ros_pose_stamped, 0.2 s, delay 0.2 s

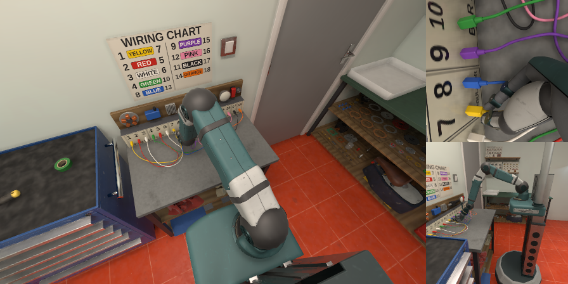R 694 155 43, 79 55 -28, 3 -48 -87, 0, tips 16 37 125, 21 52 126, 6 43 70. Base. Camera 10 150 828, 57 -19 -80, -32 -95 0
pose: {position: {x: 0.6944, y: 0.1551, z: 0.0433}, orientation: {x: -0.771, y: 0.209, z: -0.384, w: 0.462}}
gripper: {position: 0.0000}
thumb: {thumb_x: 0.0157, thumb_y: 0.0366, thumb_z: 0.1247}
index: {index_x: 0.0208, index_y: 0.0520, index_z: 0.1261}
middle: {middle_x: 0.0062, middle_y: 0.0434, middle_z: 0.0701}
base: {forward: 0.0000, left: 0.0000, turn_left: 0.000}

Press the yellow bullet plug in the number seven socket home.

pose: {position: {x: 0.6997, y: 0.1557, z: 0.0454}, orientation: {x: -0.771, y: 0.208, z: -0.385, w: 0.463}}
thumb: {thumb_x: 0.0168, thumb_y: 0.0514, thumb_z: 0.1199}
index: {index_x: 0.0195, index_y: 0.0363, index_z: 0.1201}
middle: {middle_x: 0.0062, middle_y: 0.0434, middle_z: 0.0653}
base: {forward: 0.0001, left: 0.0000, turn_left: 0.000}
